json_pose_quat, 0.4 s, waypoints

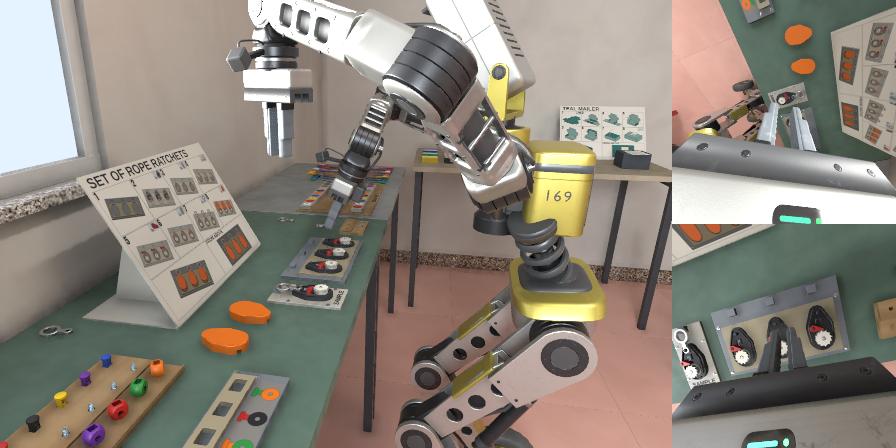R 407 13 90, 38 3 -93, 4 -100 -1, 10. L 390 330 313, 0 0 -100, 90 -44 0, 18. Base. Camera 89 1001 425, 28 -91 -31, -96 -29 0
{"right": {"position": [0.407, 0.013, 0.090], "rotation": [0.009, -0.981, -0.021, -0.193], "gripper": 0.010}, "left": {"position": [0.390, 0.330, 0.313], "rotation": [0.001, -0.849, -0.529, 0.000], "gripper": 0.018}, "base": [0.000, 0.000, 0.000]}

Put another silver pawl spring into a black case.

{"right": {"position": [0.401, -0.154, 0.089], "rotation": [0.007, -0.982, -0.035, -0.188]}, "left": {"rotation": [0.002, -0.848, -0.529, 0.000]}}
